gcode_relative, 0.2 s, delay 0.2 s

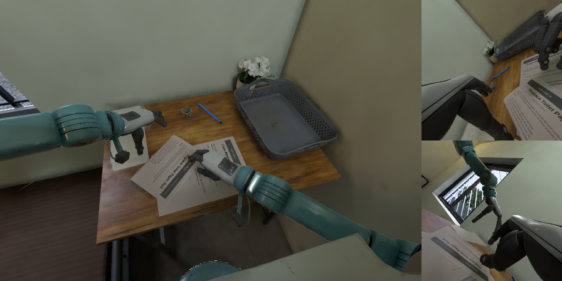R 427 -47 75, 53 47 -71, 56 43 71, 14, tips 15 26 124, 15 67 125, 7 43 74. L 540 64 104, 14 -8 -99, -69 71 -16, 96, tips 15 9 124, 21 -102 125, 4 -103 125. Camera 160 -19 550, 58 -15 -80, -26 -97 0

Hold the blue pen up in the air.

T1 G91 G1 X7.9 Y-5.4 Z3.2 A-1.8 B3.4 C-1.8 S14.4
T2 G91 G1 X-0.3 Y-4.7 Z8.3 A-4.1 B-1.0 C1.9 S96.0
